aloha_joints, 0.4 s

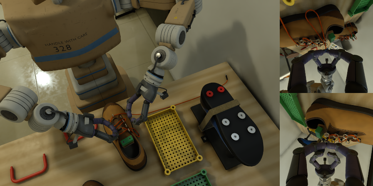R joints 114 17 -95 73 -44 20 -34, 563 13 138, 28 69 -66, -89 -8 -45, 0, tips 0 -8 130, 0 8 131. L joints 117 36 -100 93 -35 15 -25, 553 70 152, 38 -72 -58, 88 10 46, 13, tips 0 15 130, 0 -15 131. Torso joints 300. Base. Camera 802 30 794, -45 15 -88, 42 91 -5
[2.038, 0.625, -1.738, 1.615, -0.611, 0.264, -0.431, 0.10, 0.000, 0.015, 0.130, 0.000, -0.015, 0.131, 1.989, 0.290, -1.665, 1.271, -0.765, 0.355, -0.592, 0.00, 0.000, -0.008, 0.130, 0.000, 0.008, 0.131, 0.300, 0.000, 0.000, 0.000]

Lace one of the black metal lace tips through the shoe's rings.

[2.180, 0.475, -1.721, 1.633, -0.762, 0.182, -0.286, 0.10, 0.000, 0.016, 0.131, 0.000, -0.015, 0.131, 2.005, 0.411, -1.655, 1.402, -0.684, 0.365, -0.591, 0.00, 0.000, -0.003, 0.127, 0.000, -0.001, 0.126, 0.301, 0.000, 0.000, 0.000]
